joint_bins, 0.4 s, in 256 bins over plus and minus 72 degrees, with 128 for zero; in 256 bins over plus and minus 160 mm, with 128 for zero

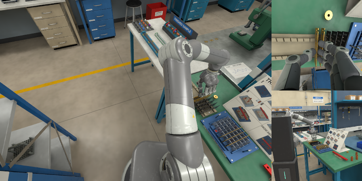R joints -14 61 -59 91 27 75 77, 572 -263 76, -14 -7 -99, -89 -43 15, 4, tips 0 -15 176, 30 13 178, 0 13 178, -30 13 178. Torso joints 815. Base. Camera 12 164 815, 58 5 -81, 9 -100 0

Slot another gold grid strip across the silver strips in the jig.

129 130 130 128 131 126 128 7 128 128 128 128 128 128 128 128 128 128 128 128 128 128 128 128
